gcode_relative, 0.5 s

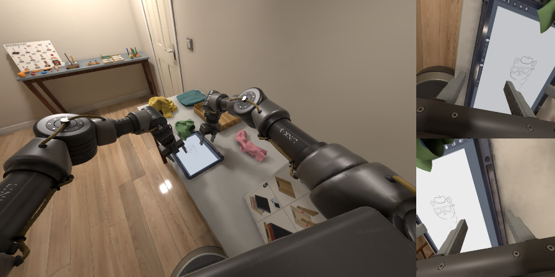R 676 -173 39, -8 23 -97, 30 -92 -24, 69. L 618 0 39, 7 -23 -97, 31 -92 24, 70. Base. Camera 129 -22 634, 68 -19 -71, -28 -96 0

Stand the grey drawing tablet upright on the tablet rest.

T1 G91 G1 X-4.6 Y14.4 Z-11.7 A0.0 B0.0 C0.2 S69.4
T2 G91 G1 X4.9 Y-14.5 Z-12.2
